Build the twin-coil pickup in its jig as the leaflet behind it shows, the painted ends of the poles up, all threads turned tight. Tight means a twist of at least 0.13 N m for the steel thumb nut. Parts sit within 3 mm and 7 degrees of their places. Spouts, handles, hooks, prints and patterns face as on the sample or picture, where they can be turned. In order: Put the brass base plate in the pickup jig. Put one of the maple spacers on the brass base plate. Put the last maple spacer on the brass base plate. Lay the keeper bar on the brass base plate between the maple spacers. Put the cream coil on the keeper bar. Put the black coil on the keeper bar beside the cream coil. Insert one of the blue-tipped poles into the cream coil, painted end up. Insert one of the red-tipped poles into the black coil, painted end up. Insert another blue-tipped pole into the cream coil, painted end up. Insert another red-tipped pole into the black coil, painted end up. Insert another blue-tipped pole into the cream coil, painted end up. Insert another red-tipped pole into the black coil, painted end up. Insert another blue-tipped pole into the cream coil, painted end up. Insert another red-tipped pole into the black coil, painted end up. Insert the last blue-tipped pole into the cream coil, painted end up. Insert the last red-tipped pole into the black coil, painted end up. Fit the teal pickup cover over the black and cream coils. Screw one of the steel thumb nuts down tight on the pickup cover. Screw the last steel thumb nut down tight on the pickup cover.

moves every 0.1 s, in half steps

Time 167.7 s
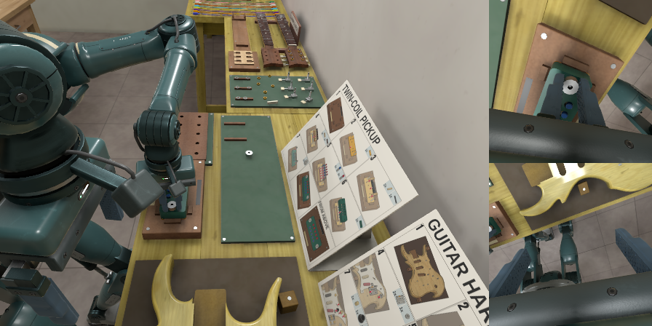C543 R462582293500600500493500400110e413545239 L465643360500600499402500478019e465576435

hold
L500504500502454499510
L501504502502408499508
L500504500502386499500
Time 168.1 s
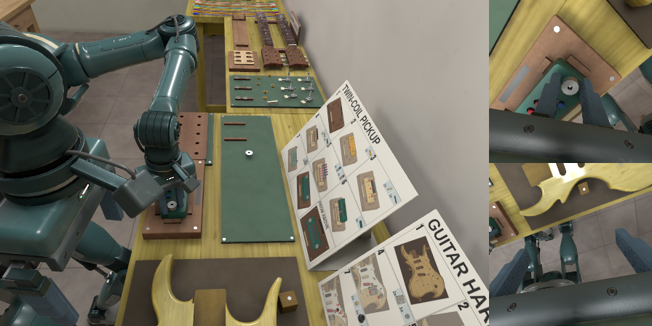C543 R462582293500600500493500400110e413546239 L465643360500600499420500441027e465576435

L500500500500384500500e498486496
L500498500499384498500
L501498502499386498500
L501500502500386500500
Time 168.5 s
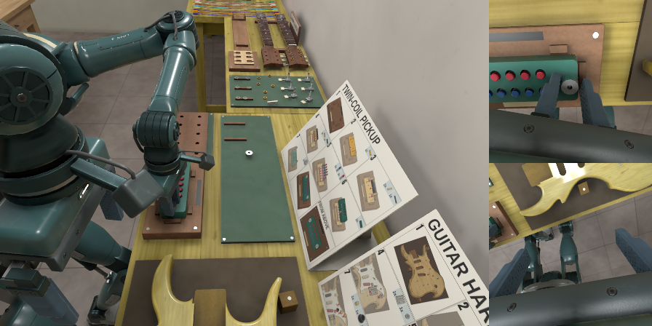C543 R462582293500600500493500400110e413546239 L465643360501600500488500401027e465574434

L500500500498384501500e497488499
L500500500497384499500
L500500500499384498500
L500500500500384500500e498486496
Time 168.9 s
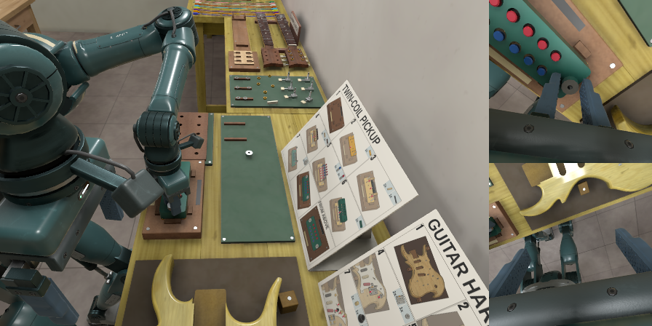C543 R462582293500600500493500400110e413546239 L465643360500600500566500425027e464572434

L500500500498386501500
L500500500497386499500
L500500500499386498500e497484497
L500500500500386500500
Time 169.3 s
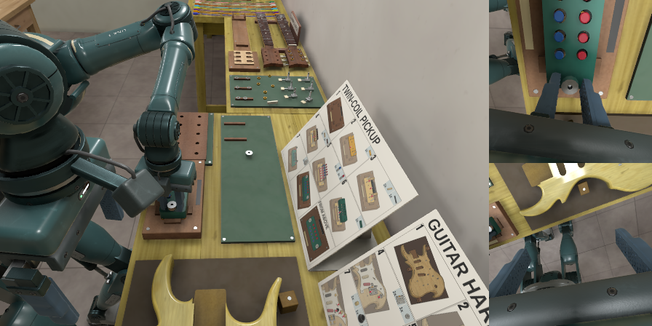C543 R462582293500600500493500400110e413546239 L465643360501600500600499497027e464569433

L500500500498384501500
L500500500497386499500e496482495
L500500500499386498500
L499498498500386500500
